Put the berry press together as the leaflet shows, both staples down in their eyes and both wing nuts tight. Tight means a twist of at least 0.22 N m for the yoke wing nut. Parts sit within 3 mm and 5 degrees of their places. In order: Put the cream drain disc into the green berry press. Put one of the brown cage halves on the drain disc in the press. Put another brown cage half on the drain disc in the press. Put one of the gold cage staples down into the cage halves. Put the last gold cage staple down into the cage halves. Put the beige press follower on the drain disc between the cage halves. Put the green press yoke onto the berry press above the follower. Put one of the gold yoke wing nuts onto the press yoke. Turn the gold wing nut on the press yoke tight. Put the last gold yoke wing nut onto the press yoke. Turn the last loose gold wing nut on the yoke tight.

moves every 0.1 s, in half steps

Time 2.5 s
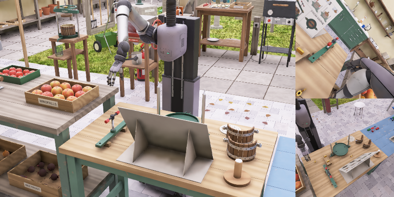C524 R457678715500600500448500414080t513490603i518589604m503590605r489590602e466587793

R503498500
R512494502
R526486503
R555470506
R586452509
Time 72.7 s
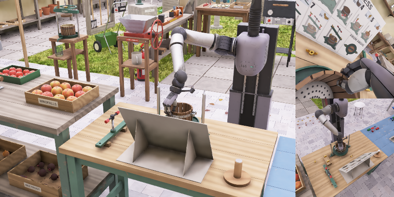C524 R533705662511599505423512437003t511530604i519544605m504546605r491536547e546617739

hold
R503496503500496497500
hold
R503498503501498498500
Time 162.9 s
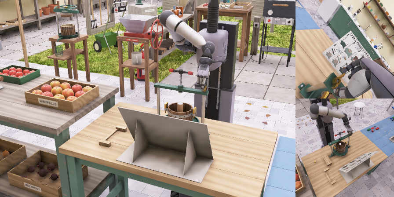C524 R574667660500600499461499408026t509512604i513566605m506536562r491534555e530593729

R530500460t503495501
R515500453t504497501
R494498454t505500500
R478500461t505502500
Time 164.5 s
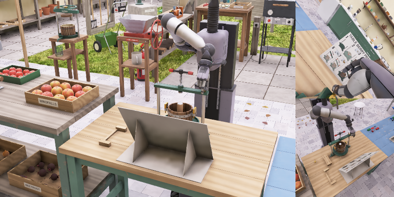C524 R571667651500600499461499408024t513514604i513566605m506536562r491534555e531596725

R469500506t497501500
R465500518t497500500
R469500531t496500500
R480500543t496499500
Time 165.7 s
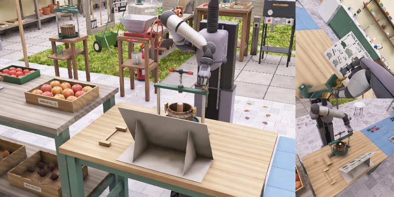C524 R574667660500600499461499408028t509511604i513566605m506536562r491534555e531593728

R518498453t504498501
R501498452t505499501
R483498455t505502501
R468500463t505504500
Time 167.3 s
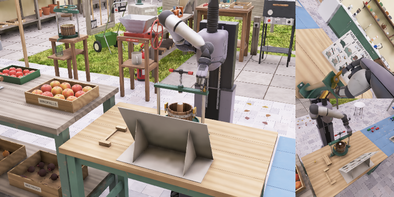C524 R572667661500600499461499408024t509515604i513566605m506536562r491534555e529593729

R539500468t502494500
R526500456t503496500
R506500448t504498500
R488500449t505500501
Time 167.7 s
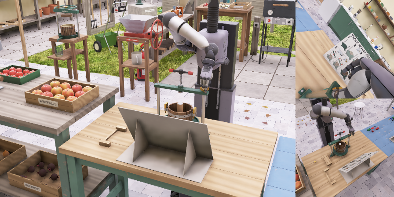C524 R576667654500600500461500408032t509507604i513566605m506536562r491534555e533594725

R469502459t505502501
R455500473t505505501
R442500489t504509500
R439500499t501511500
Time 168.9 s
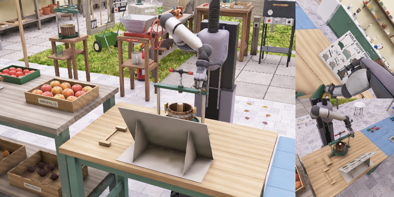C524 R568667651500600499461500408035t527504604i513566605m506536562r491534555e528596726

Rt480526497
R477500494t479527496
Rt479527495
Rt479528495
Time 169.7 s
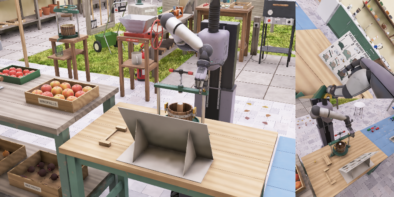C524 R569667651500600499460500408032t523506604i513565605m506536562r491534555e529596726

R525500489t493535492i503471491m500500497
R535498490t495543488i504470487r500500497
R531492494t493500501i498514504m499500500r500500499
R524484499t495484504m500500502r500500502
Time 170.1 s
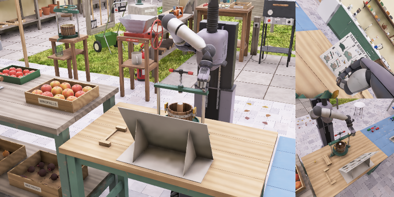C524 R572667650500600500460500408000t517532601i515543600m505536559r491534552e533596724

R516470503m500500502r500500503
R505456504m500500502
R490436510500506500500i500502500
R472416518500512500500
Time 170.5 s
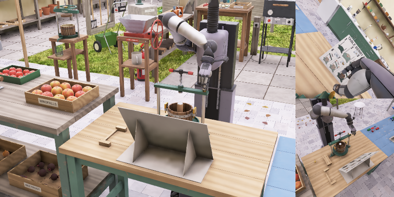C524 R574662650500600499460499408020t513517604i512563606m505536562r491534555e533595725

R448398538500524500500
R424386554500534500500
R406380567500544500500
R395378574500550500500
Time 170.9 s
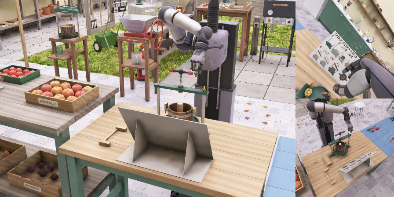C524 R564646656500600499447499415020t512517604i513563606m505536562r491534555e528588734

R387384578500552500500
R380392583502552501500
R372408586502554501500
R365422591502554501500
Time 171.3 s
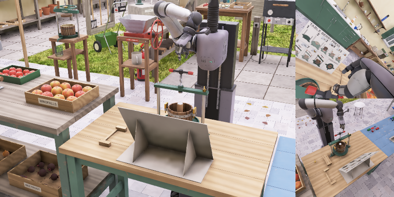C524 R544628669500600499424499435020t512517604i513563606m505536562r491534555e522583748

R357444595502556501500
R353462597500554500500
R349482599503554500500
R349498599503554500500
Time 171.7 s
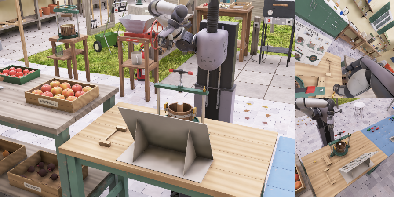C524 R522622684500600499409500458020t512517604i513563606m505536562r491534555e514584762

R352522595502556501500
R360548592502558501500
R372582584502560501500
R391612573502560501500
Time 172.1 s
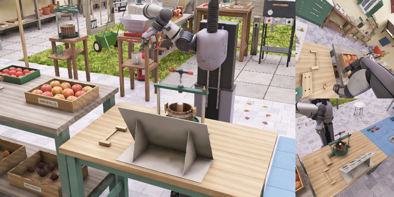C524 R500629697500600499401500486020t512517604i513563606m505536562r491534555e506590774

R408636562502558501500
R427652551502556501500e457562508
R439662543502554501500
R446666541500552500500
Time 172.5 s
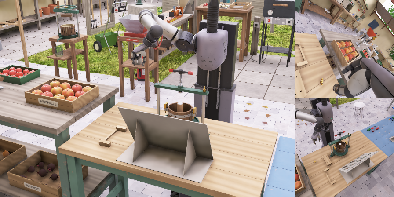C524 R488652705500600500401500516020t512517604i513563606m505536562r491534555e499599776

R447668539500550500500
R449670541500550500500
R450670539502550501500
R450668539502552501500
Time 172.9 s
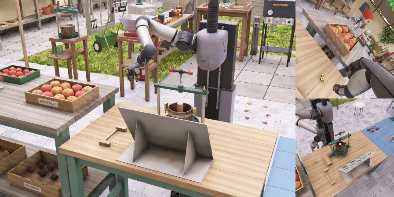C524 R481674710500600500407500538020t512517604i513563606m505536562r491534555e495607773

R448668538499552502500
R447668539499552502500
R447664539499550502500
R450658539499548502500
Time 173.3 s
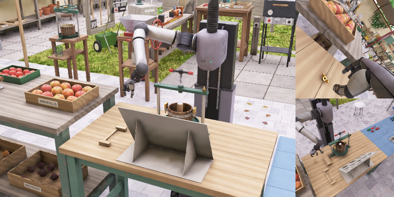C524 R472703716500600500423500564020t512517604i513563606m505536562r491534555e492616765

R459632531500540500500
R470602524500530500500
R482564516500520500500
R491534511
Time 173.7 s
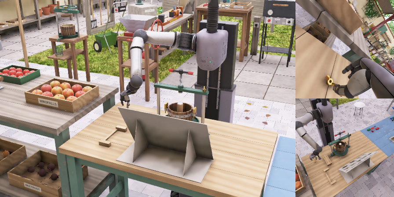C524 R467719720500600501434500576020t512517604i513563606m505536562r491534555e492625758

hold
hold
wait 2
R503506500
R503514500499498502500
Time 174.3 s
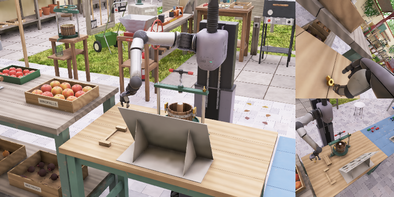C524 R467720720500600500435500576020t512517604i513563606m505536562r491534555e492626757

R503530500
R503544500
R503552500500498500500
R503552500
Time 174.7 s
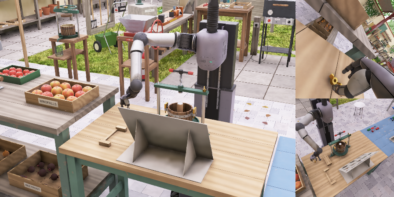C524 R467724720499600500435500576020t512517604i513563606m505536562r491534555e492629755

R503542500
R503530500
R503518500
hold
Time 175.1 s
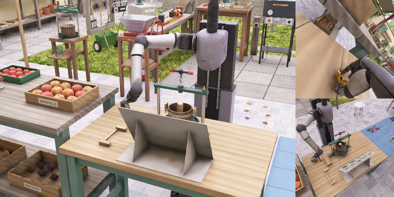C524 R467731720500600500434500576020t512517604i513563606m505536562r491534555e492632752

hold
hold
hold
Rt500504501i500495500
Ri500494500
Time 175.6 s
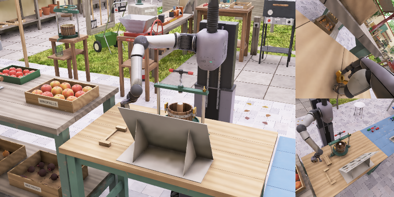C524 R467732720499600500434499575018t513518605i512562606m505536562r491534555e492632752

Rt500505500i500493499
Rt500505500i500492500
Rt500505500
Rt500505500i500494500
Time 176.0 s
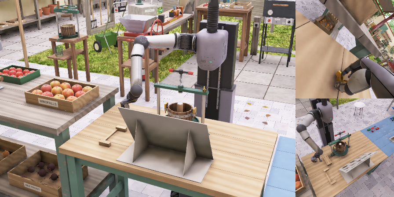C524 R467732720499600500434499575009t513524605i512555606m505536562r491534555e492632752

Rt500505500i501492500
Rt500505500i501493499
Rt500503499
Rt501507498i502491497m500500499r500500499
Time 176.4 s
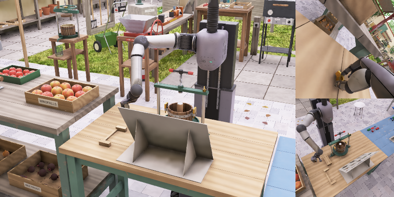C524 R467732720499600500434499576006t513525605i513552606m505536562r491534555e492632752

Rt501511496i502487495m500500497r500500497
Rt501512496i502487495
R503498500t501513496i502487496m500500497r500500498
R503482500t501512497i502489497m500500497r500500498
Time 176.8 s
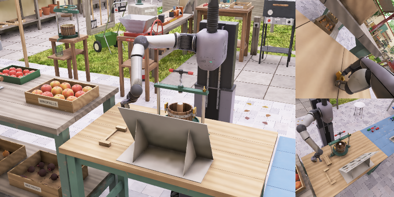C524 R467732720500600500434500575005t513526604i513551606m505537559r491534552e492632752

R503462500500498500500t501513496i502488496r500500498
R508430496500488500500t501509497i501491497m500500497r500500498e492462538
R516404490500474500500t501506498i501494498r500500498e492446553
R531380481500454500500r500501498e494436567
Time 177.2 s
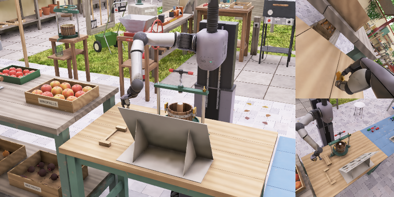C524 R468722719500600500429500571005t513526604i513551606m505537556r491534550e492628756

R543368473500436500500t501507498i501492498
R552360468500422500500t501509498i501491497r500501499
R556358463500416500500t501510498i501490497m500501499r500501499
R558356465500414500500t501511497i502489496m500501498r500501499
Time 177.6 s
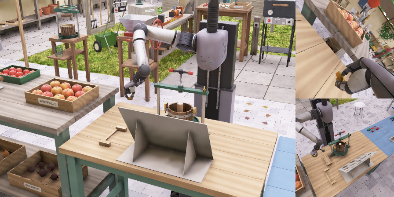C524 R475701715500600500408500538005t513526605i513551606m505537555r491536548e492617767

R559356463500414500500t501512496i502488496r500501499
R558356465500414503500t501513496
R559358463500412503500m500500499r500500499e509488580
R560364461500412503500e503514572
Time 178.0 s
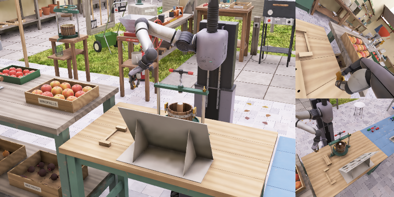C524 R484680709500600499400500494005t513527604i514551606m505538553r491536547e493612780

R564374460500412500500e497534557
R570392456500412500500e494540536
R576410451500412500500e496524517
R586436446502412501500e500502497
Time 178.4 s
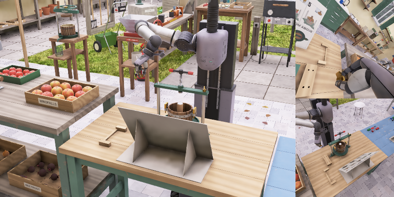C524 R493665703501600500410500456005t513527604i514551606m505538553r491536547e493616787

R595460441502414501500
R603486437500416500500
R605506436500420500500
R591516446498434499500
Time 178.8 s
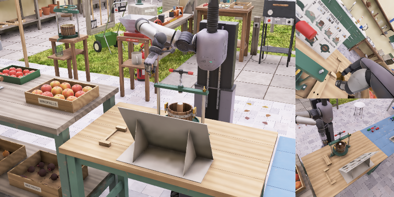C524 R509661693500600501442500418005t513527604i514551606m505538553r491536547e493613783

R571518458498450499500
R544514474498470499500
R524508486t502512496
Rt503511497i501490497
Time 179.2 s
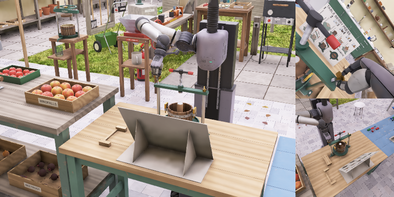C524 R516663689500600500457500410005t513527604i514551606m505538553r491536547e494610779

Rt502507498i500493498
Rt501506499i500494499m500500501r500500501
Ri501494498m500500502r500499502
R503498500i501493498m500499503
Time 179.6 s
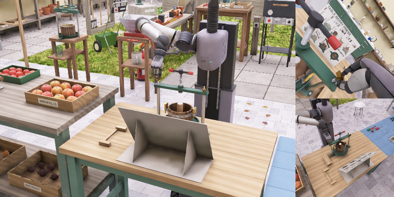C524 R516663689500600500457500410005t514526605i513551606m506538554r491535548e494610779

R505500497r500499502
R508500496500500503500
R508504496
R507508498
